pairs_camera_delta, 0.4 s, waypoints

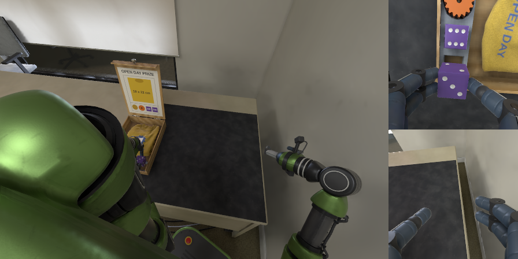R 334 81 648, 13 -19 97, 99 13 -11, 62, tips 0 -40 145, 12 39 147, -12 39 147. L -275 149 825, 0 62 79, 19 -77 61, 35, tips 0 26 145, 12 -27 146, -12 -26 146. Base. Head 35 52. Camera 842, 0 -62 -78

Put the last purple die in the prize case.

R: position x=+0 y=+0 z=+0 grip=+1 thumb thumb_x=+0 thumb_y=+0 thumb_z=+0 index index_x=+0 index_y=+0 index_z=+0 middle middle_x=+0 middle_y=+0 middle_z=+0 | L: position x=-1 y=+4 z=+7 rotation rx=-0.1 ry=-0.6 rz=-0.7 grip=-14 thumb thumb_x=+0 thumb_y=-11 thumb_z=-3 index index_x=+0 index_y=+9 index_z=-2 middle middle_x=+0 middle_y=+9 middle_z=-2 | base forward=+0 left=+0 turn_left=+0.0 | head pan=-0.2 tilt=+0.0
